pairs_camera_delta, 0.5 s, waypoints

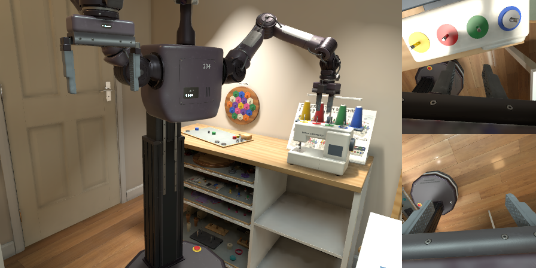R -185 -93 532, -3 97 25, -78 14 -61, 110. L 566 -115 1274, -3 97 25, 57 22 -79, 41. Base. Camera 1251, 3 -97 -25

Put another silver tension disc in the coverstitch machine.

R: position x=+0 y=+0 z=+0 rotation rx=+0.1 ry=+0.0 rz=-0.1 | L: position x=+0 y=+0 z=+0 | base forward=-4 left=+2 turn_left=+4.7
